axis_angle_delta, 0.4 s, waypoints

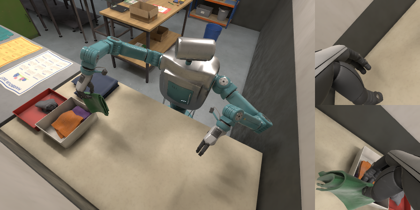R 622 -364 1053, -16 4 -99, 95 -25 -17, 5, tips 6 39 123, 20 56 124, 5 62 125. L 549 279 992, 20 -5 -98, -96 20 -21, 55, tips 15 -12 124, 21 -82 125, 5 -82 125. Base. Camera 933 182 1684, -56 -25 -79, -49 87 7

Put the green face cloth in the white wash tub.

right position: 0.0 -0.1 -0.1; rotation: 0.92 0.06 -0.38 0.1; gripper: 0.0; thumb: 1.1 2.2 -0.8; index: 0.0 -1.0 -0.4; middle: -0.1 -0.8 -0.4
left position: 0.0 -0.1 0.0; rotation: 0.93 0.32 0.20 0.1; gripper: 5.6; thumb: 0.0 0.0 0.0; index: 0.0 0.0 0.0; middle: 0.0 0.0 0.0
base: -0.5 -11.2 5.0
